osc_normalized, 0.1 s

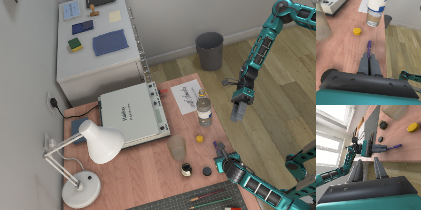R 417 54 890, 1 94 -35, 58 -29 -76, 34. L 455 167 770, 50 -65 -57, -79 -61 0, 9. Camera 194 882 1919, 40 -57 -72, -90 -40 -19

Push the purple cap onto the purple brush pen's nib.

[0.000, 0.000, 0.000, 0.000, 0.000, 0.000, 0.28, 0.000, 0.000, 0.000, 0.000, 0.000, 0.000, 0.99]
